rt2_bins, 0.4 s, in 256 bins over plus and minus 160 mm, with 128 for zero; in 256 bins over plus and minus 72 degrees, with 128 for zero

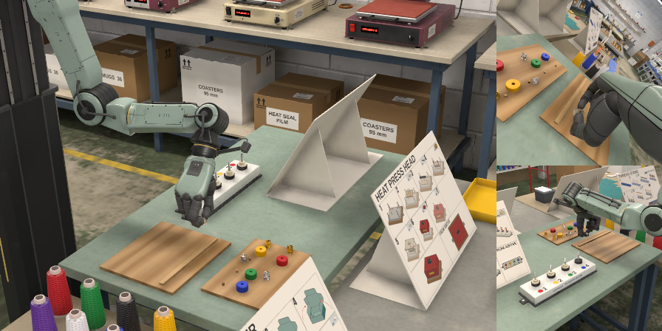R 581 -21 68, 1 0 -100, 19 -98 0, 4, tips 22 38 128, 24 69 131, 8 54 76, -14 52 67. Base. Camera 1587 -1248 988, -52 74 -43, 82 57 -2

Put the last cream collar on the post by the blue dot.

0 84 183 142 128 128 152 255 128 128 128 128 128 128 128 128 128 128 128 128 128 128 128
